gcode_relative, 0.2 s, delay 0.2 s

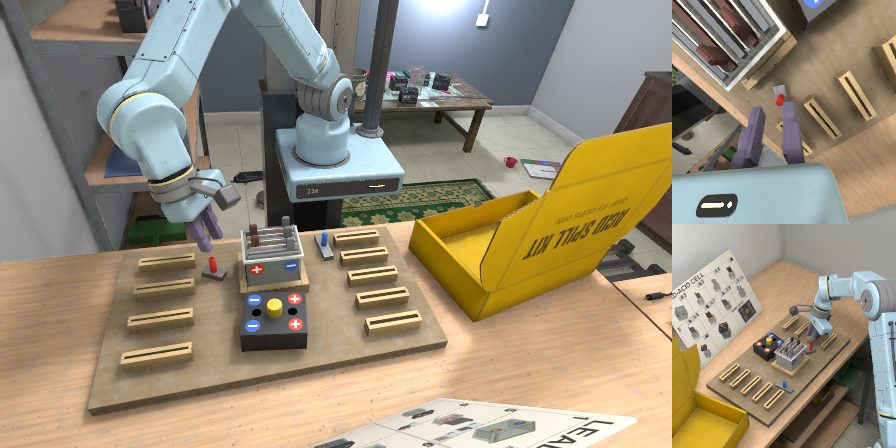R 540 -297 104, 19 28 -94, 87 -49 3, 22. Camera 1003 -245 513, -74 24 -63, 25 97 8

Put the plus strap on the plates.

G91 G1 X0.2 Y-0.6 Z-1.5 A0.2 B-0.1 C0.0 S22.0
